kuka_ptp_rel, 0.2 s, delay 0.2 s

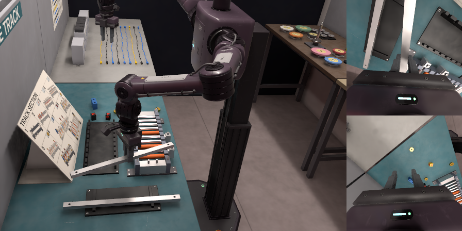R joints 136 49 -143 87 -76 28 58, 514 -388 290, 0 0 -100, -86 50 0, 40. L joints 98 68 -114 101 -73 -1 -36, 443 370 121, 0 0 -100, 37 -93 0, 20. Torso joints 859. Base. Camera 499 1299 898, -18 -82 -53, -98 17 8

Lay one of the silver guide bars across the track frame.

R: PTP_REL {A1 0.04, A2 0.15, A3 -0.03, A4 0.16, A5 0.04, A6 -0.11, A7 0.04}
L: PTP_REL {A1 -1.88, A2 -3.84, A3 2.21, A4 3.62, A5 -0.49, A6 -1.48, A7 19.10}
L: GRIP(0.0)
